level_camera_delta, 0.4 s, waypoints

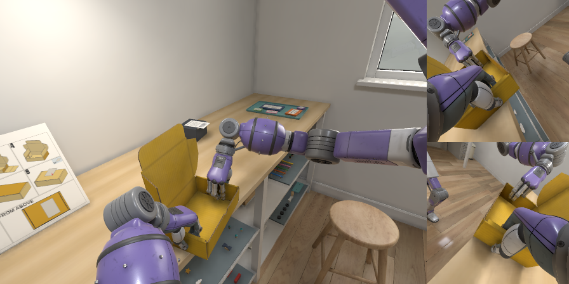R 10 498 584, 0 100 0, -44 0 -90, 4, tips 14 34 124, 19 52 126, 3 53 124, -12 53 121. L -89 482 382, -2 100 2, -61 1 -79, 5, tips 14 -46 123, 23 -68 124, 6 -64 124, -10 -43 54. Base. Camera 516, -2 45 89, 100 4 0

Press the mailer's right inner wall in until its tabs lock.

R498510502500500500496t504523491i500484493m501496498r500498499 L500519496496499497495t503483493i500503499m500505498r500500501 B500500500
